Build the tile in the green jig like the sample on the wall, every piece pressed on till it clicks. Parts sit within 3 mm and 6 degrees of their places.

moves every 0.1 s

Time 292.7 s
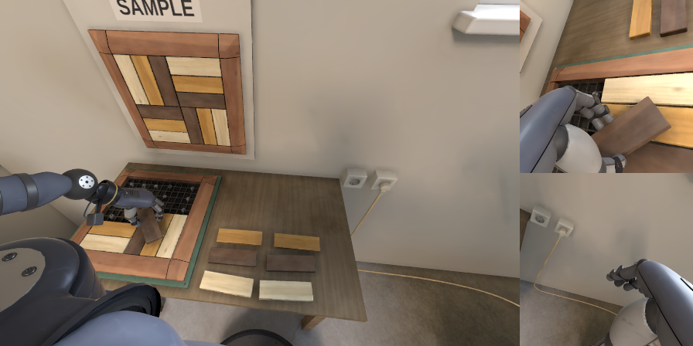C547 R615565267500600500542500591096t515488623i521606624m504606625r487607622l472604602e626550174 L411645337489599492417487446041t516482624i523426625m505426625r490457556l478458551e369547273 E524547

L480500507500482501500m500513496
L480499508500482501500
L480500507499481501500
L480500507499481501500
L480500507499482501500t501471492
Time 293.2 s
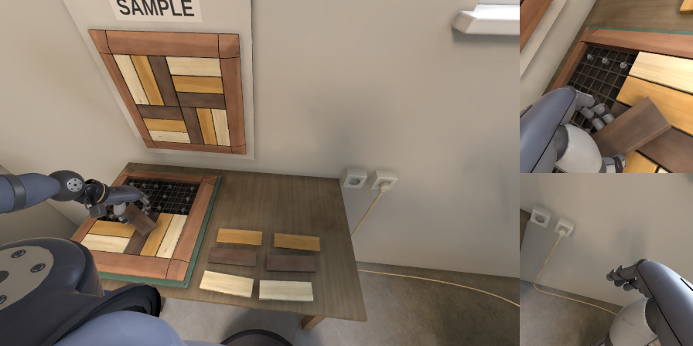C547 R615565267500600500542500591096t515488623i521606624m504606625r487607622l472604602e626550174 L400645341491599488440485421041t516482624i523426625m505426625r490457556l478458551e369544271 E524547

L480500507499482501500
L480499508499481501500e500497499
L480499507499481501500
L480500507499482501500
L481500507499483501500
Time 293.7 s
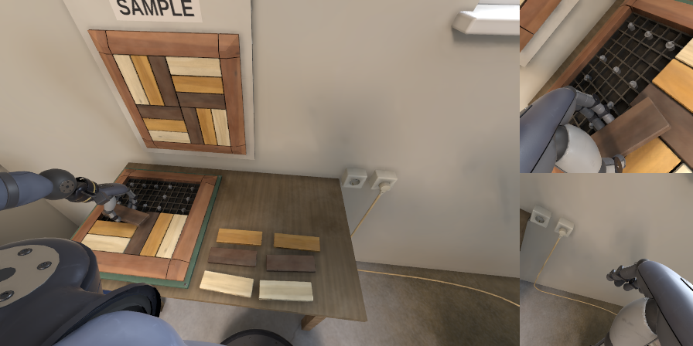C547 R615565267500600500542500591096t515488623i521606624m504606625r487607622l472604602e626550174 L390645345495598483470482406041t516482624i523426625m505426625r490457556l478458551e369543272 E524547

L483500506499484500500
L485500505499486500500
L488500504500489501500
L493499502500494501500t500471492
hold
